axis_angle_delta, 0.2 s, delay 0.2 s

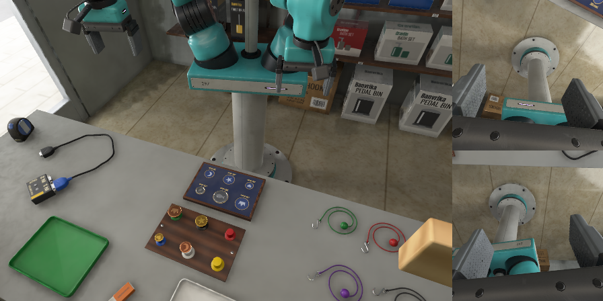R 495 -270 316, 0 0 -100, 0 -100 0, 94. L 530 186 263, 0 0 -100, 0 -100 0, 94. Camera 1085 135 641, -65 -16 -74, -19 98 -5

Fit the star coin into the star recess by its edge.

right position: 0.0 0.0 0.0
left position: 3.8 -3.2 -1.9; gripper: 5.4
